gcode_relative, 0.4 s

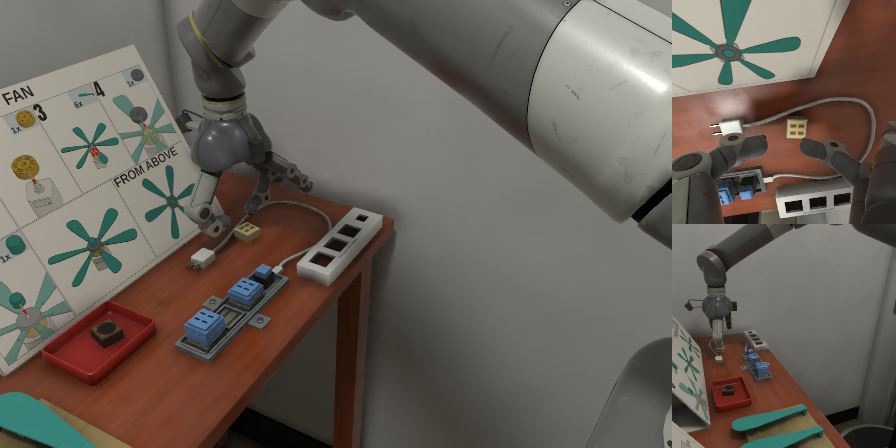R 738 -245 44, 0 -5 -100, -4 -100 5, 36, tips 0 -31 158, 30 123 159, 0 28 161, -30 125 157. Camera 151 319 547, 49 -69 -54, -81 -59 2

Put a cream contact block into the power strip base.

G91 G1 X1.3 Y-16.4 Z-6.2 A0.0 B0.2 C0.5 S35.7
